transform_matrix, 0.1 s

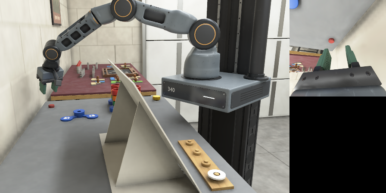R 470 -516 106, 2 -41 -91, 100 5 -1, 43. Base. Camera 924 614 360, -65 -72 -25, -74 68 -1
matrix: -0.052 0.999 0.015 0.470 0.912 0.054 -0.406 -0.516 -0.407 -0.007 -0.914 0.106; gripper: 0.043
base: 0.000 0.000 0.000

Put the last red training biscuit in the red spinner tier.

matrix: -0.219 0.969 0.111 0.452 0.855 0.245 -0.456 -0.560 -0.470 -0.005 -0.883 0.087
